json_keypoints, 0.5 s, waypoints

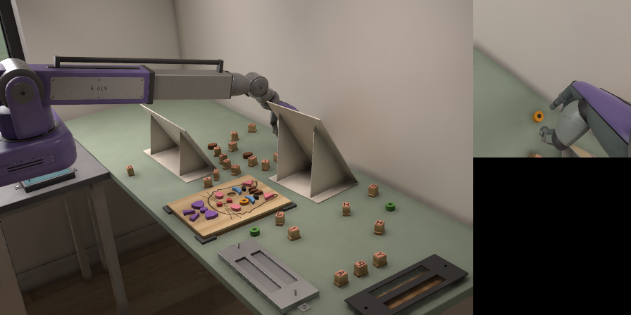R 854 25 79, 0 0 -100, 100 5 0, 19, tips 15 21 121, 15 74 123, 6 36 86, -8 31 78, -18 32 70. Base. Camera -87 -1640 883, 37 83 -42, 89 -45 -9
{"arm": {"points": [855.0, 24.9, 198.8, 834.7, 24.4, 78.9, 874.0, 26.4, 78.7], "thumb": [14.6, 20.7, 121.5], "index": [15.3, 74.0, 123.2], "middle": [5.8, 36.0, 86.4], "ring": [-8.2, 31.1, 77.8], "little": [-18.4, 32.3, 70.1]}, "base": [0.0, 0.0, 0.000]}

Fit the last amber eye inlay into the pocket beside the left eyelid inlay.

{"arm": {"points": [873.9, 28.6, 171.5, 854.3, 28.7, 51.5, 893.1, 29.2, 51.5], "thumb": [14.7, 20.7, 121.5], "index": [15.2, 74.0, 123.2], "middle": [5.7, 36.1, 86.5], "ring": [-8.3, 30.3, 76.8], "little": [-18.2, 32.4, 70.5]}, "base": [0.0, 0.1, 0.000]}
